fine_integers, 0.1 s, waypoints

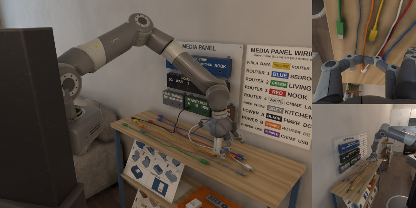R 379 -526 34, -4 -17 -98, 91 -41 3, 0, tips 0 -14 158, 30 121 160, 0 8 160, -30 125 157. Base. Camera -561 -465 582, 92 23 -33, 23 -97 -3
37866,-52604,3414,25358,16255,-1976,0,0,-1356,15796,3034,12115,16012,0,784,15986,-3034,12493,15678,0,0,0

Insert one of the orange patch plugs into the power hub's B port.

37863,-52604,3413,25320,16250,-1957,0,0,-629,15348,3034,12614,15511,0,-422,15246,-3034,12647,15562,0,-1,1
